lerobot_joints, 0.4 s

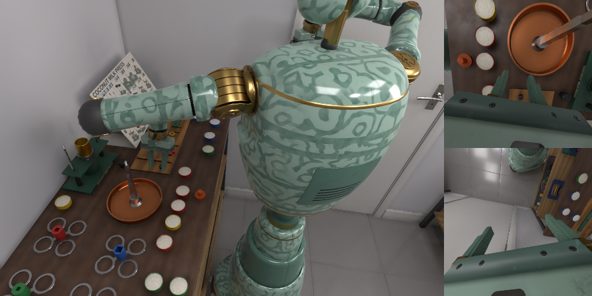R joints 110 46 -98 112 -111 110 -150, 404 -197 401, 0 0 -100, 0 100 0, 110. L joints 39 80 -75 118 93 -91 37, 239 424 122, -22 14 -97, 53 85 1, 39. Torso joints 499. Base. Camera -535 432 892, 71 -23 -67, -28 -96 4
{"right_j1.pos": 110.3, "right_j2.pos": 46.1, "right_j3.pos": -98.2, "right_j4.pos": 112.2, "right_j5.pos": -111.5, "right_j6.pos": 109.7, "right_j7.pos": -150.3, "right_grip.pos": 100, "left_j1.pos": 39.0, "left_j2.pos": 80.3, "left_j3.pos": -75.2, "left_j4.pos": 117.6, "left_j5.pos": 93.0, "left_j6.pos": -91.4, "left_j7.pos": 37.5, "left_grip.pos": 36, "t1.pos": 498.9, "forward.pos": 0.0, "left.pos": 0.0, "turn_left.pos": 0.0}

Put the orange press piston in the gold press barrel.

{"right_j1.pos": 110.4, "right_j2.pos": 46.1, "right_j3.pos": -98.2, "right_j4.pos": 112.1, "right_j5.pos": -111.4, "right_j6.pos": 109.8, "right_j7.pos": -150.4, "right_grip.pos": 100, "left_j1.pos": 34.9, "left_j2.pos": 74.6, "left_j3.pos": -82.0, "left_j4.pos": 128.4, "left_j5.pos": 80.1, "left_j6.pos": -88.1, "left_j7.pos": 63.0, "left_grip.pos": 33, "t1.pos": 498.0, "forward.pos": 0.0, "left.pos": 0.0, "turn_left.pos": 0.0}
